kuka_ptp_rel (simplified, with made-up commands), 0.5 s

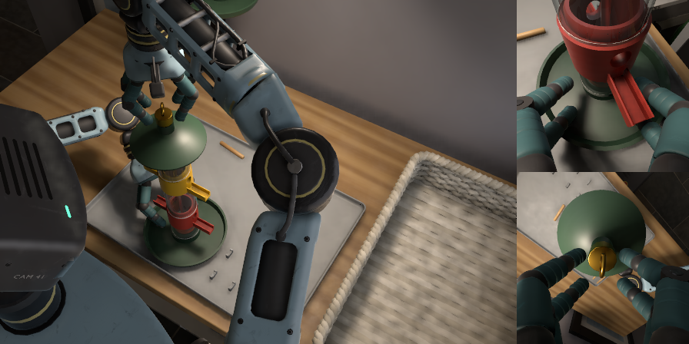R joints 116 -10 -81 62 113 -105 -57, 394 120 362, -2 1 -100, -70 72 2, 33, tips 19 -25 131, 19 24 131, -19 24 131, -19 -24 131. L joints 29 50 -44 95 105 -79 4, 395 143 36, -26 -72 -64, -94 34 0, 60, tips 19 38 131, 19 -38 131, -19 -37 131, -19 38 131. Torso joints 686. Base. Camera -5 -303 970, 50 31 -81, 54 -84 1

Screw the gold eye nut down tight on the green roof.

R: PTP_REL {A1 0.50, A2 0.66, A3 0.46, A4 4.12, A5 1.30, A6 0.22, A7 -59.29}
R: GRIP(32.7)
L: PTP_REL {A1 -0.01, A2 -0.10, A3 -0.06, A4 -0.14, A5 -0.08, A6 0.03, A7 -0.08}
L: GRIP(60.0)
L: SET_middle({middle_x 0.0, middle_y -1.6, middle_z 0.4})
L: SET_ring({ring_x 0.0, ring_y 1.3, ring_z 0.0})
SET_torso({t1 0.9})
